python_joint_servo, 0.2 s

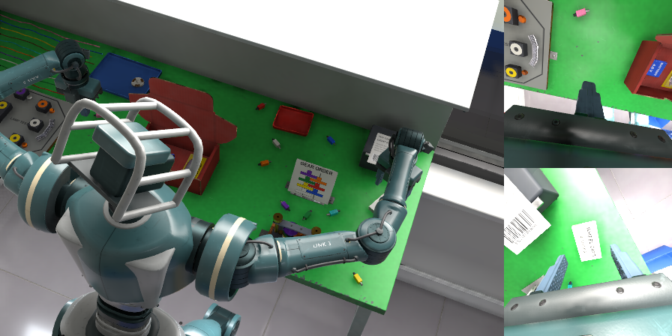R joints 82 59 -79 63 -96 92 -154, 524 -490 80, -1 0 -100, -39 -92 0, 73. L joints 116 77 -104 116 -80 98 -139, 374 352 170, 0 0 -100, 3 -100 0, 0. Torso joints 325. Base. Camera -542 -465 1511, 55 20 -81, 38 -93 3
right.servo_j([1.434, 1.034, -1.377, 1.094, -1.668, 1.612, -2.690])
right.gripper.move(0.073)
left.servo_j([2.028, 1.339, -1.820, 2.031, -1.390, 1.702, -2.420])
left.gripper.move(0.000)
torso.move(0.325)
base.move(0.000, 0.000, 0.000)

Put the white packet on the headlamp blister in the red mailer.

right.servo_j([1.423, 1.036, -1.378, 1.102, -1.670, 1.595, -2.684])
